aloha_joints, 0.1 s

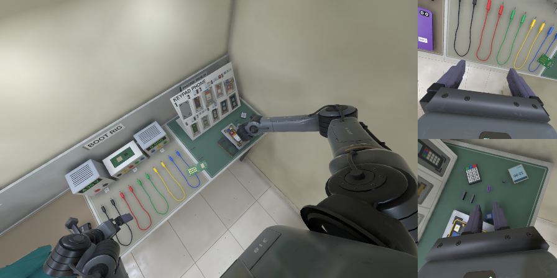R joints 26 60 -70 88 -27 -59 -33, 416 -504 38, 31 -53 -79, -87 -50 0, 26. L joints -8 11 -6 128 38 -115 160, 370 269 227, 12 -10 -99, 9 -99 11, 94. Torso joints 600. Base. Head -40 66. Camera 206 -38 890, 31 -26 -91, -64 -77 0
[-0.134, 0.197, -0.102, 2.227, 0.655, -2.012, 2.788, 1.00, 0.458, 1.050, -1.230, 1.531, -0.465, -1.038, -0.576, 0.28, 0.600, 0.000, 0.000, 0.000, -0.693, 1.150]

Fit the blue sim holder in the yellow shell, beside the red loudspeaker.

[-0.134, 0.197, -0.102, 2.227, 0.655, -2.012, 2.788, 1.00, 0.461, 1.029, -1.253, 1.495, -0.427, -1.026, -0.597, 0.28, 0.600, 0.000, 0.000, 0.000, -0.693, 1.150]
